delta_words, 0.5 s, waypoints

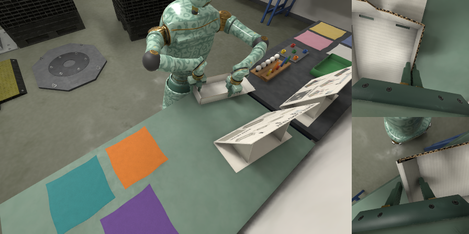R 135 783 757, 0 100 1, 95 0 30, 44. L 355 780 719, -2 100 5, 30 5 -95, 2. Base. Camera 818, 0 82 57, 100 0 0

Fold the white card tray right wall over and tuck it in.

R left 2 down 5 near 3 tipaway 0 close 1 L right 1 down 12 tipaway 0 close 2 B500500500
